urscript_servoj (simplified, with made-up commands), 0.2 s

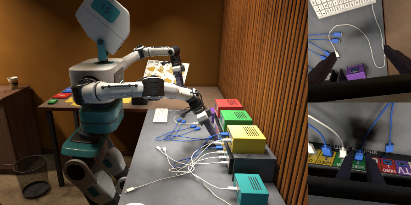R joints 99 14 -115 79 73 -57 74, 640 -59 51, 51 1 -86, -2 100 0, 30. L joints 121 67 -109 108 97 -86 34, 469 340 182, 21 -2 -98, 9 100 0, 128. Torso joints 312. Base. Camera 453 -1187 634, -10 94 -33, 99 10 -2
right: servoj([1.7281, 0.2420, -2.0142, 1.3736, 1.2683, -0.9910, 1.2897])
right: rq_move(196)
left: servoj([2.1047, 1.1689, -1.8995, 1.8772, 1.6972, -1.4950, 0.5975])
left: rq_move(0)
set_torso([0.312])
set_base([0.000, 0.000, 0.0000])

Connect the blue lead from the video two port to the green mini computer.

right: servoj([1.7421, 0.2455, -2.0201, 1.3907, 1.2737, -0.9933, 1.2991])
right: rq_move(186)
left: servoj([2.1043, 1.1693, -1.8999, 1.8782, 1.6963, -1.4944, 0.5981])
